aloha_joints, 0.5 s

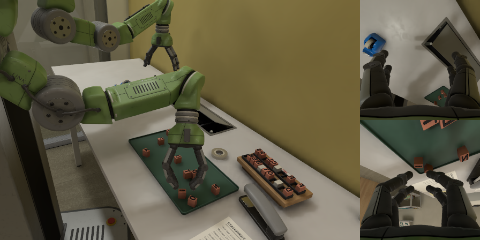R joints -13 -38 69 66 24 -142 73, 369 -257 64, -11 -53 -84, 98 -21 1, 27, tips 18 -22 146, 18 21 147, -18 21 147, -18 -21 147. L joints 34 -21 82 53 116 153 -129, 409 421 162, 0 0 -100, 86 -50 0, 126, tips 18 74 147, 18 -74 147, -18 -74 147, -18 74 147. Torso joints 688. Base. Camera 233 -717 504, 21 85 -48, 98 -21 6
[0.597, -0.364, 1.437, 0.930, 2.016, 2.673, -2.249, 1.00, 0.018, 0.074, 0.147, 0.018, -0.074, 0.147, -0.018, -0.074, 0.147, -0.018, 0.074, 0.147, -0.232, -0.657, 1.212, 1.159, 0.417, -2.484, 1.274, 0.21, 0.018, -0.022, 0.146, 0.018, 0.021, 0.147, -0.018, 0.021, 0.147, -0.018, -0.021, 0.147, 0.688, 0.000, 0.000, 0.000]

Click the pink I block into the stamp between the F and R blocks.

[0.598, -0.365, 1.437, 0.931, 2.016, 2.673, -2.249, 1.00, 0.018, 0.074, 0.147, 0.018, -0.074, 0.147, -0.018, -0.074, 0.147, -0.018, 0.074, 0.147, -0.228, -0.646, 1.182, 1.148, 0.398, -2.448, 1.267, 0.21, 0.018, -0.022, 0.147, 0.018, 0.021, 0.147, -0.018, 0.021, 0.147, -0.018, -0.021, 0.147, 0.688, 0.000, 0.000, 0.000]
